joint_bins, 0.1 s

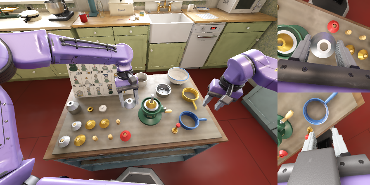R joints 156 64 33 119 82 101 -150, 422 -302 234, 0 0 -100, -36 -93 0, 40. L joints 135 17 43 94 8 -92 86, 421 65 220, -42 -13 -90, -31 95 1, 57. Torso joints 659. Base. Camera 127 5 642, 65 4 -76, 6 -100 0

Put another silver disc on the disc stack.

128 128 128 128 128 128 128 107 126 119 129 116 134 132 141 128 128 128 128 128
